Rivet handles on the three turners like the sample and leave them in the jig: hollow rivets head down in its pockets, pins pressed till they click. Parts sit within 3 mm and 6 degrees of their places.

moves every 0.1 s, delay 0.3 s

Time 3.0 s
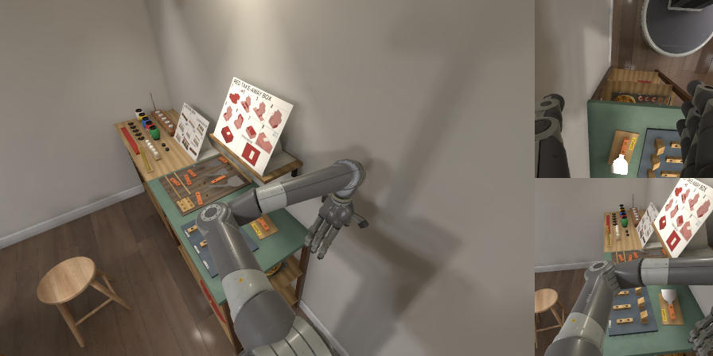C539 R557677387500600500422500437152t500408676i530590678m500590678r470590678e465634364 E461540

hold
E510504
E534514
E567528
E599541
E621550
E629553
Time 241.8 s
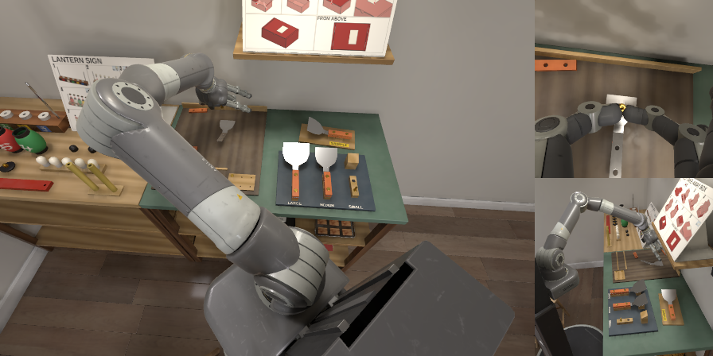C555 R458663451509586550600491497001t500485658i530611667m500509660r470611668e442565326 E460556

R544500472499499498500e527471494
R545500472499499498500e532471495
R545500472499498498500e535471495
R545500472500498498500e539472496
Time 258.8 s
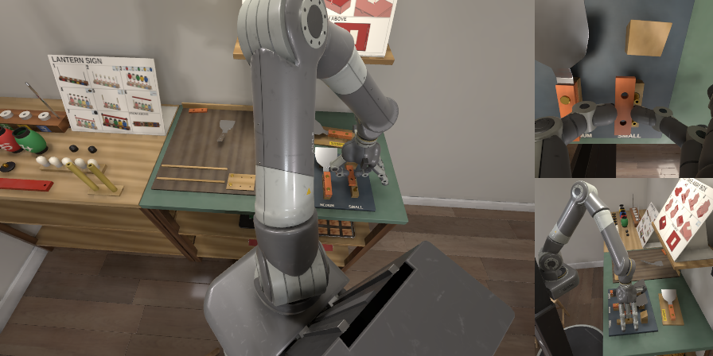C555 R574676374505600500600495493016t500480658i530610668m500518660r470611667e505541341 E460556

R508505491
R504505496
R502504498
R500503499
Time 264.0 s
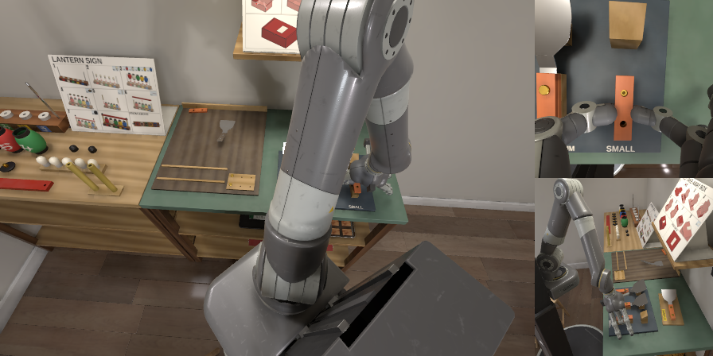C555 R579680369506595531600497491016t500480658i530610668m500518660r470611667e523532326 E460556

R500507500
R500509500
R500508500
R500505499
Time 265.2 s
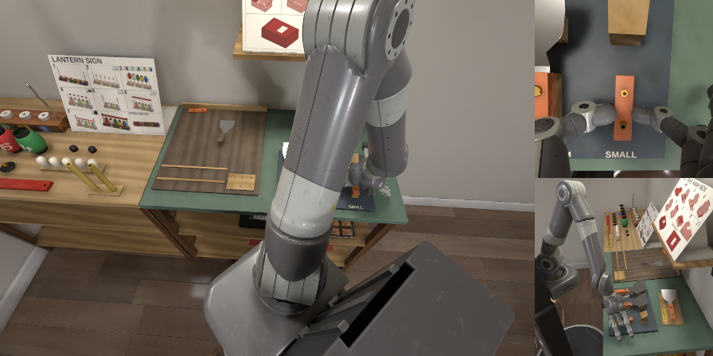C555 R579684369506595531600497491021t500477658i530611668m500521660r470611667e526534329 E460556

Ri500509493r500509493
Ri500505496
Ri500503498
Rr500502499
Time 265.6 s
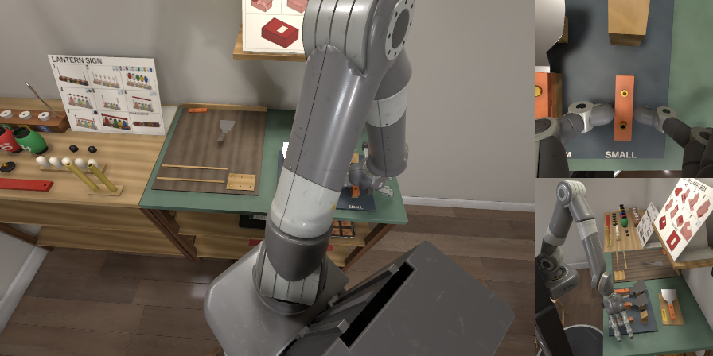C555 R579684369506595531600497491023t500476658i530622660m500522660r470622659e526534329 E460556

hold
R500498500t500499500m500501500
R500492500i500501499
R499484501
R493474503
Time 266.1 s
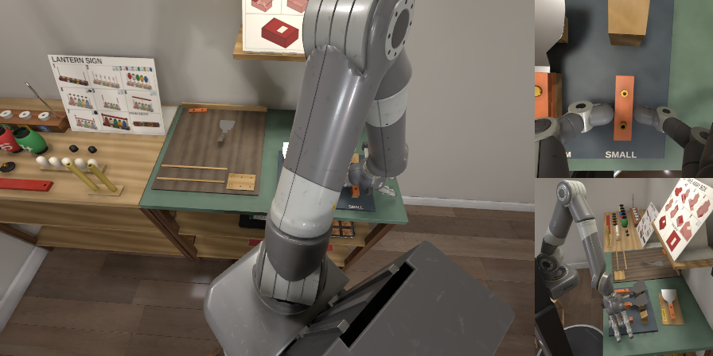C555 R579683369506595531600497491023t500476658i530623658m500522660r470624657e525534328 E460556

R485469508499501500500i500502498
R470477515
R458489522499500500500
R452497525498500499500
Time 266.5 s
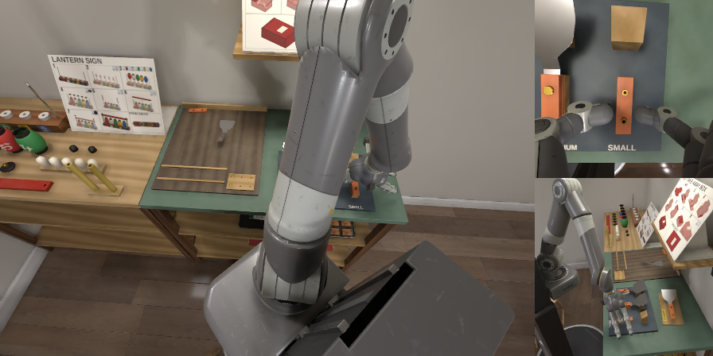C555 R576675370506595531600497491025t500475658i530623659m500523660r470624658e518529320 E460556

R451499526i500503497
R451500525
R452500525
R452500525499500500500
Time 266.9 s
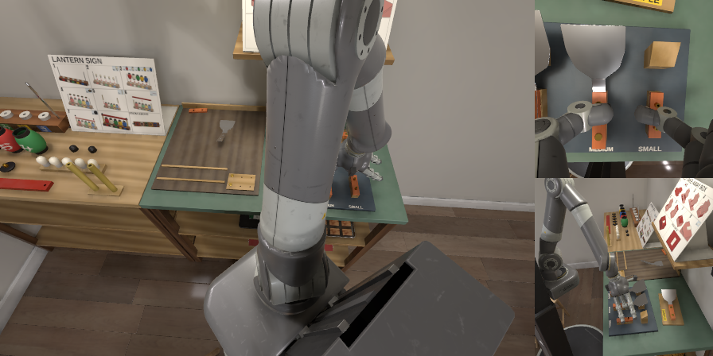C555 R558670379507596529599496490025t500475658i530623659m500523660r470624658e507527316 E460556

R451500525
R451500525
R452500524500500500500
R452500524499500500500
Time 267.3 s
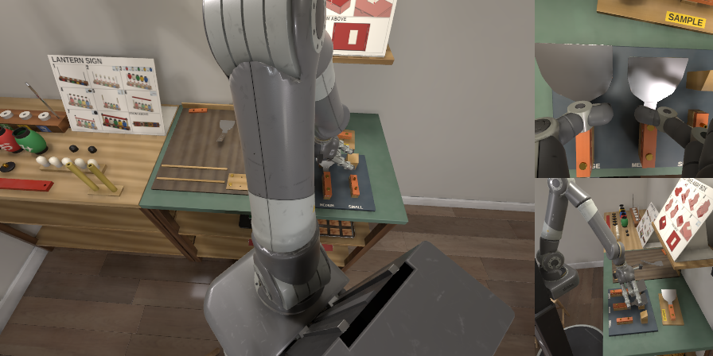C555 R534670392508596527599495490025t500475658i530623659m500523660r470623658e494529318 E460556

R451500525
R452500525499500500500
R453499524
R452500525
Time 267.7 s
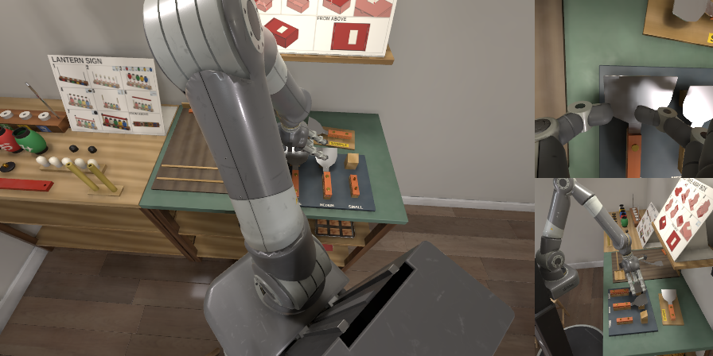C555 R516670402508596526599494490025t500475658i530622659m500523660r470623658e478535320 E460556

R452500525500500500500
R452500525
R451500525499500500500
R452500524
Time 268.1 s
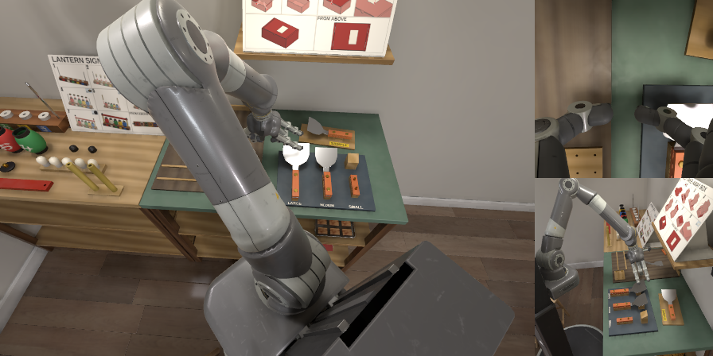C555 R494670413509596525599494489025t500475658i530622659m500523660r470623658e463543322 E460556

R452500525
R452501525500500500500
R454505524
R463515519499499500500
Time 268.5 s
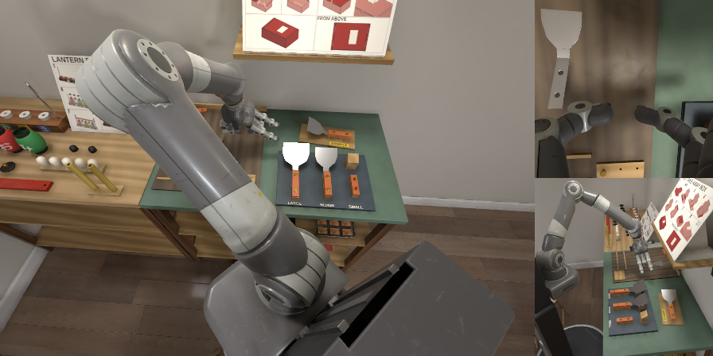C555 R473670424510597524599493489025t500475658i530622659m500523660r470623658e452553324 E460556

R475523513
R488523507
R497517503
R501508500
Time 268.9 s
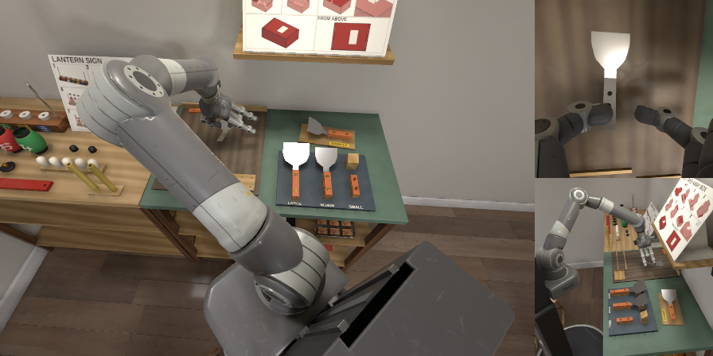C555 R454676434510597522599492489025t500475658i530622659m500523660r470623658e444566330 E460556

hold
hold
R500500500500501500500
hold
